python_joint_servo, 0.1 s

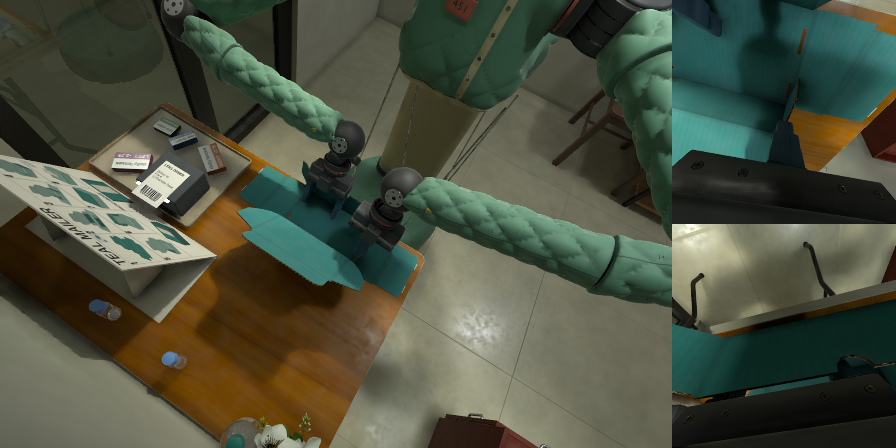R joints 58 47 -93 133 31 -86 91, 547 -123 768, 42 -1 -91, 2 100 0, 80. L joints 86 36 -109 124 52 -71 97, 633 35 832, 35 -8 -93, 4 100 -7, 0. Torso joints 675. Base. Camera 966 65 1565, -44 -14 -89, -51 85 12
right.servo_j([1.020, 0.828, -1.629, 2.327, 0.541, -1.498, 1.589])
right.gripper.move(0.080)
left.servo_j([1.493, 0.625, -1.909, 2.167, 0.904, -1.237, 1.684])
left.gripper.move(0.000)
torso.move(0.675)
base.move(0.000, 0.000, 0.000)

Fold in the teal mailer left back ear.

right.servo_j([1.012, 0.827, -1.634, 2.314, 0.537, -1.485, 1.589])
left.servo_j([1.473, 0.628, -1.914, 2.198, 0.873, -1.255, 1.715])
torso.move(0.674)
